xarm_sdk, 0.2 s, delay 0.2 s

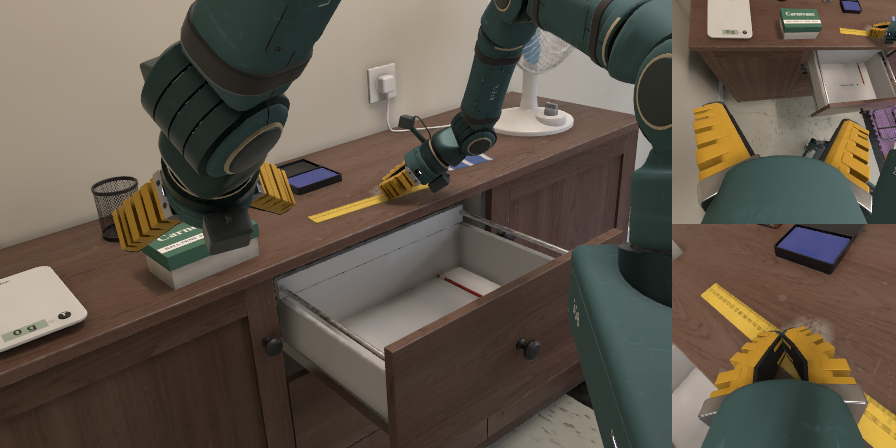R 432 -714 231, 82 -7 -56, -8 -100 1, 0. L 519 10 499, 36 -65 -67, -86 -51 3, 87. Camera 308 532 734, 17 -89 -42, -99 -15 -8
right.set_servo_cartesian([431.6, -713.6, 231.3, 179.1, -55.6, -3.9])
right.set_gripper_position(0)
left.set_servo_cartesian([518.6, 10.4, 499.1, 177.2, -47.9, -57.5])
left.set_gripper_position(848)

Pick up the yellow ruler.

right.set_servo_cartesian([415.3, -688.3, 225.3, 180.0, -54.9, -15.6])
left.set_servo_cartesian([518.9, 9.8, 499.0, 177.3, -47.8, -57.5])
